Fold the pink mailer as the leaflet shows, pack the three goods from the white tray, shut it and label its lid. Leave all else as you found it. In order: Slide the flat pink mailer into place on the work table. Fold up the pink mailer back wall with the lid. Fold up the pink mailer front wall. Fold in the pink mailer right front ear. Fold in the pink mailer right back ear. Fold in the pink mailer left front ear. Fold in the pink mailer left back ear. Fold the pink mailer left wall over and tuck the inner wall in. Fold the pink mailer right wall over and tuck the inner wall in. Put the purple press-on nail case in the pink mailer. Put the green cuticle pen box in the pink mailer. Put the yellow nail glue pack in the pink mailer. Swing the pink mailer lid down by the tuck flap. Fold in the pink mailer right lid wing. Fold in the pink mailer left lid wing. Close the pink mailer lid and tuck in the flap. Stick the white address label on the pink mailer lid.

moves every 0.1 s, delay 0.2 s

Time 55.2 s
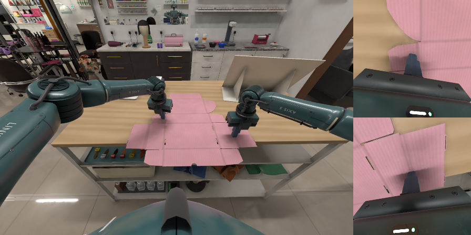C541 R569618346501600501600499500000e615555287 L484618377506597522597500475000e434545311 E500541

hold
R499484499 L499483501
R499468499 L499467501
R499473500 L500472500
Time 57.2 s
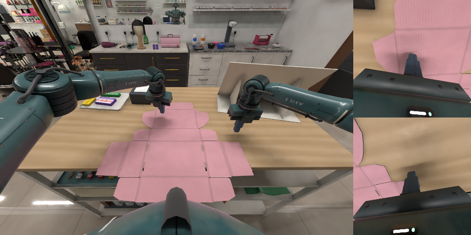C542 R568609345500600500600500501000e615551287 L484609377505597522597500474000e433540310 E500541

hold
hold
hold
R499500501497504503500 L500500492498495498500
R497500502494508506500 L501501484496490497500
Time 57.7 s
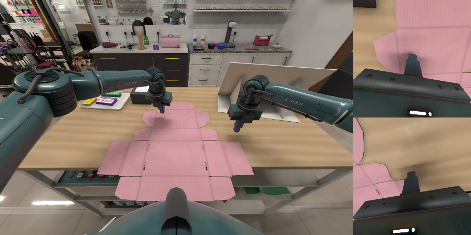C542 R568609345500600500600500501000e616551287 L484609377506597522597500474000e433540310 E500541

R496499502493510507500 L502501478495487496500
R495499503492512509500 L502501474494484494500
R495499504491513510500 L502501472494483494500
R495498504490513510500 L502501472494483494500
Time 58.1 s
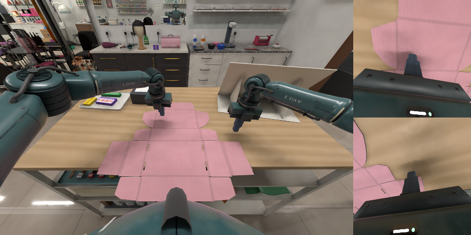C542 R567609346493600493599506490000e614552288 L484609371507598518599495487000e429539309 E500541

R495498504490513509500 L502501472494483494500
R494498503491513509500 L502501473493483494500
R495498503491513510500 L502501472493483494500
R495498505491513510500 L503500472494483494500
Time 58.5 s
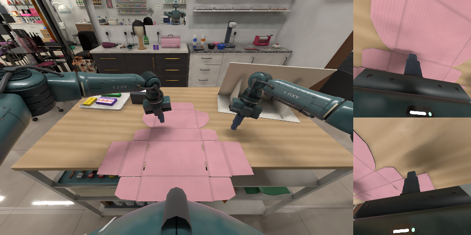C542 R565608348476595482593518469000e612554291 L485609359512599512598487514000e422538307 E500541

R495498505491513509500 L502500473494483494500
R495498505490513509500 L502501473493483494500e487496494
R495498505490513510500 L502501473493483494500e486496493
R494497505491513510500 L503501473494483494500
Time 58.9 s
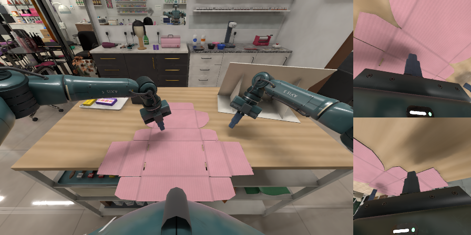C542 R563607350458587475582525448000e610557292 L486609346518598506589481540000e414538305 E500541

R495497505491513509500 L502501473494483494500
R495497505491513509500 L502500473493483494500
R495497506491513510500 L503500474493483494500
R495497506491514510500 L503501473493483494500
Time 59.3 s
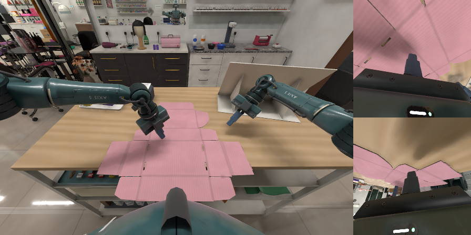C542 R560606352441576473565526429000e607559293 L487609334526597503574478564000e408536301 E500541

R495497507491514510500 L502501473494483494500
R496497507491513509500 L502501473494483494500
R495496507490513509500 L503500473493483494500
R496496507490513510500 L503500474493483494500
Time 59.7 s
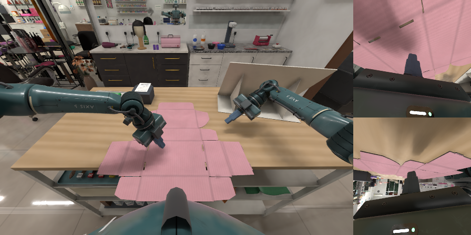C542 R558604355425562478545523414000e607563293 L488609322534594501552480583000e402537298 E500541

R496497507491513510500 L502501474494483494500
R496497507491513510500 L502501474494483494500e491501492
R496496507491513510500 L502500473493483494500
R497497507491513509500 L502500474494483494500
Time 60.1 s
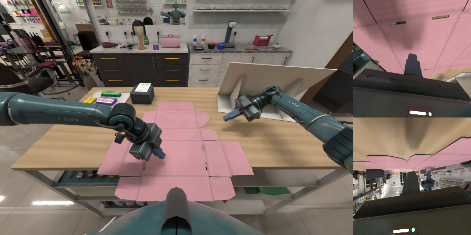C542 R556602358413548485524514404000e607566292 L490609311542591503527485595000e396539294 E500541

R497497507492512508500 L502501474494483495500
R498498506494509506500 L502500475493484495500
R500499503497505504500 L502500478494486495500
L502500483496488496500
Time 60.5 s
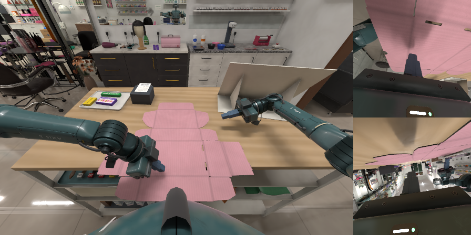C542 R555601361406534497504503400000e608570288 L491610299548587506501493600000e392541290 E500541

L501500491498493498500
hold
hold
hold
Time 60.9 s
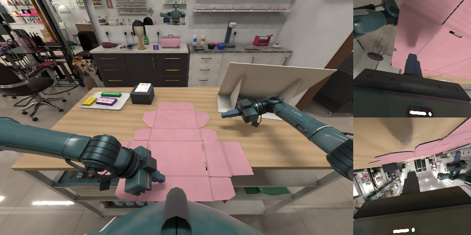C542 R555601362405530501499500400000e609571288 L491609291552585509483500599000e390545288 E500541

hold
R493522499 L500508499
R488540498 L500517499
R491530498 L499523498e501512501
R497509499 L499525498
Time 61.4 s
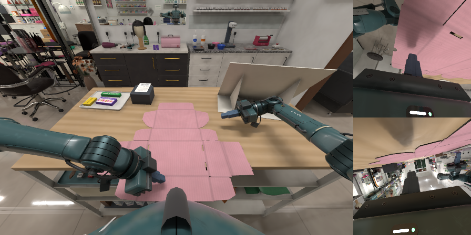C542 R554604362405531501499501400000e608573288 L491611291552585509483500599000e390546288 E500541

L499522498
R498500500 L499519498
R488500500 L500511500
R476501500 L500504500
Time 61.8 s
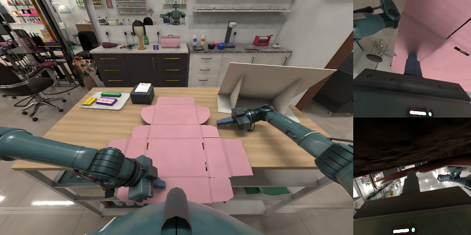C542 R551612361405531501499501400000e605576288 L491621290552585509483500599000e390553288 E500541

R466501500e496501503
R461501500
R464500500
R471501500 L500498501
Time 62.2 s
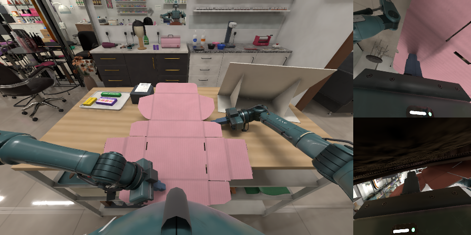C542 R542612361405531500500500400000e604577289 L491623290552585509483500599000e391554288 E500541

R484501500 L500487503
R495500500 L501476509500500499500
R500497500500499500500 L502472519501497497500e495480498
R501494500500497500500 L503475530502494494500e496486496
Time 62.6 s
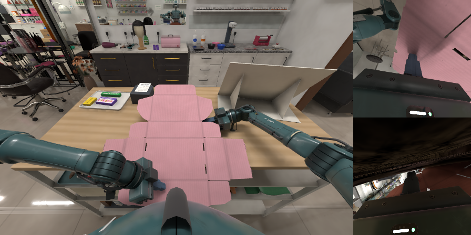C542 R529612361405531500500500400000e601578290 L491621291552585509483500599000e391553288 E500541

R500493501500496500500 L504484539502491491500e495495495
R500494500500495500500 L505494543503489489500e497505496
L504503539503490490500
R500499500 L503510532502493492500
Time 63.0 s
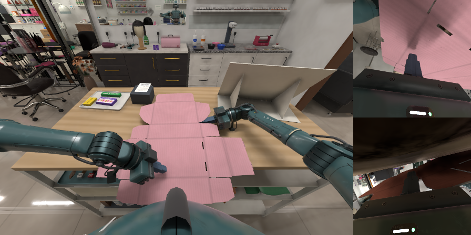C542 R529611361405531497503500400000e600577292 L492611303558580515475500597000e388547287 E500541

L502514519502496495500
L501516508501498498500
R500499500 L500516503
R500498500 L499517502
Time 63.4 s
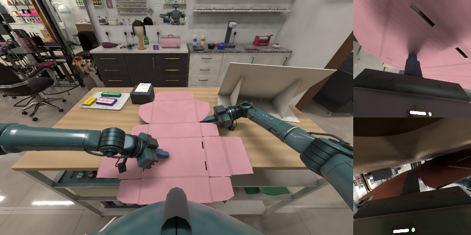C542 R529610361405531494506500400000e599576293 L494614316565572525464500593000e389553286 E500541

R500492498500498500500 L499517502
R500484494500496500500
R501477489500493500500
R501474485499492501500
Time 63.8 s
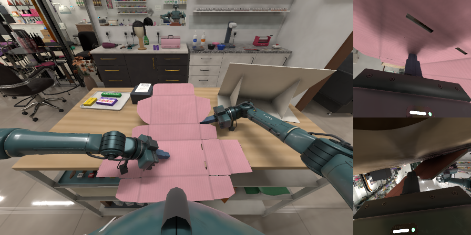C541 R529609360405531493507500400000e599576293 L494616318566570526464500593000e388555286 E500541

R500476480499492501500
R500480476500492501500
R500483473500491501500
R499487472499492500500
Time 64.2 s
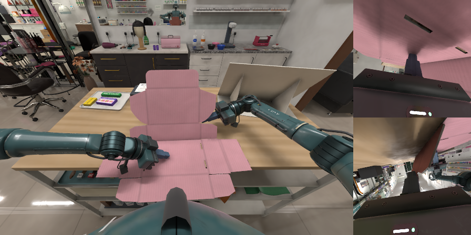C541 R529600353407532483518500402000e604572292 L494616318566570526464500593000e388555286 E500541

R499491476499494500500
R498494482499496501500
R500503504500501500500 L500501501500500500510
L500501500500500500505
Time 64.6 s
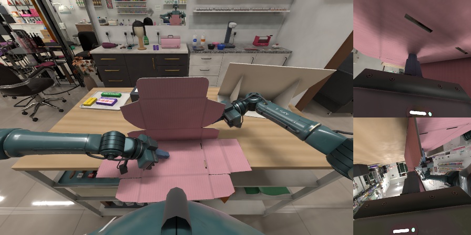C541 R529594342409531473528501404000e609571288 L493616317566570526464500593000e388555285 E500541

hold
L500501499
L499501499499500501500
hold
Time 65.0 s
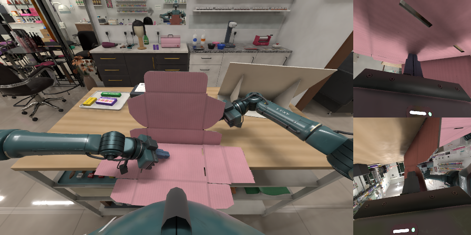C542 R529594342409531474527501404000e609571287 L494616318567569527464500593000e388555285 E500541

hold
hold
L500506500
L500510500
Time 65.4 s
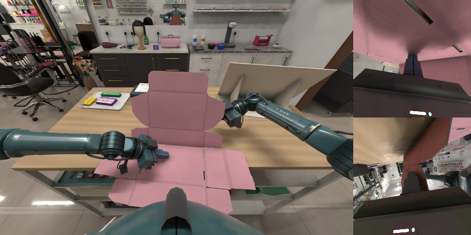C542 R529594342409531474527501404000e609571288 L494616318567570526463500593000e388555285 E500541

L499510499
L498510498
hold
hold
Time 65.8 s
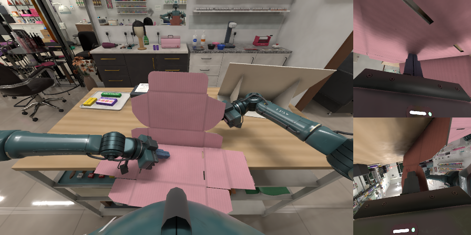C541 R529595342409532474527501404000e609571288 L494616318568569527464499593000e388556285 E500541

R501505504499505500500 L498509499
R502511508499510500500 L499508499
R502518513499512500500 L499507499
R501519519500512500500 L499506500
R498517525500507500500 L499506503499498502500
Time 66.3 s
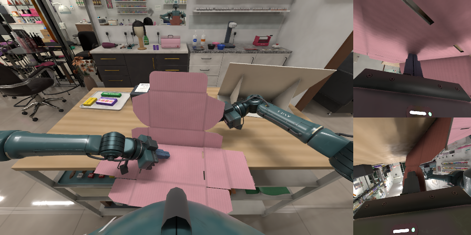C541 R530597344407531481520500402000e610572286 L494616318568569527464499593000e388556285 E500541

R495514528 L499506506499496502500
R494511525500499500500 L499506509499495501500
R494508520 L499506510499494501500
R496504511500499500500 L498506509499495501500
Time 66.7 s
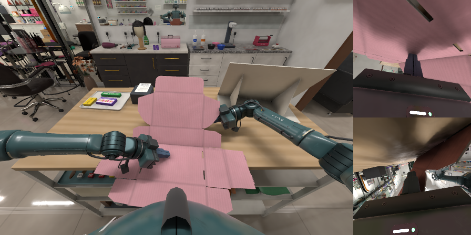C542 R529604354405531491509500400000e605575289 L494616319566569529461499592000e388557285 E500541

R498502504 L498506507499496501500
L499506504499497502500
hold
hold
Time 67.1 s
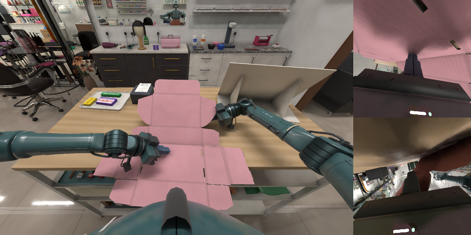C542 R528606359405530490511500401000e598576294 L494616324565569533455500589000e389558286 E500541

hold
L495493499499501501507e497487500
L489482498499504502527e493476497
R500500500 L476482498499509503500
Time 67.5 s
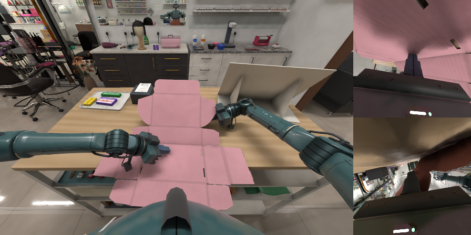C542 R528606359405530490511500401000e598576294 L494616324564569534454499589000e389559286 E500541

L463493497499512504539
L457497499499513504500
L456498498499514504500
L456499496499516504535
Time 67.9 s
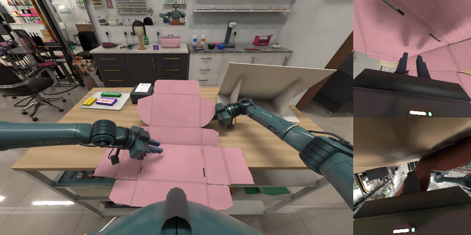C542 R528606359405531490511500401000e598576293 L484611323564573525464499593028e383548281 E500541

L453500496499517504500
L451500496498517504535
L453503496498517503500
L462508497499514503519
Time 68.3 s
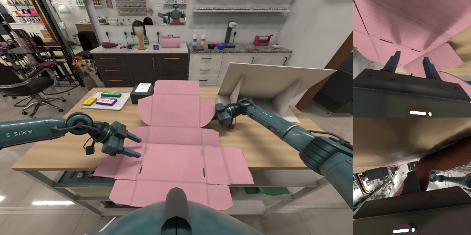C542 R528606359405531490511500401000e598576293 L463611322563577510486499599064e376546268 E500541

L477515498500508502500
R500498499500499500500 L492519500500503501500
R500490494499496502500 L499518500500501501500
R499482489499493504500 L500513500e502500505
